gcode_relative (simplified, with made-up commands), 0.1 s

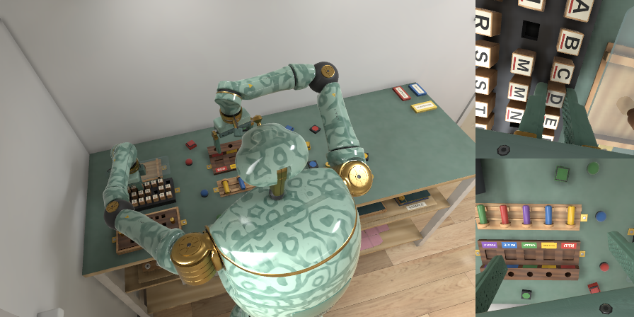R 410 -37 319, 0 0 -100, 0 100 0, 110. L 629 317 46, 0 1 -100, 97 -25 0, 18. Base. Camera -276 251 1140, 58 -25 -77, -46 -88 -6

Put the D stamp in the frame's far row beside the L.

T2 G91 G1 X-0.7 Y-0.1 Z7.1 A0.0 B0.0 C0.0 S11.2
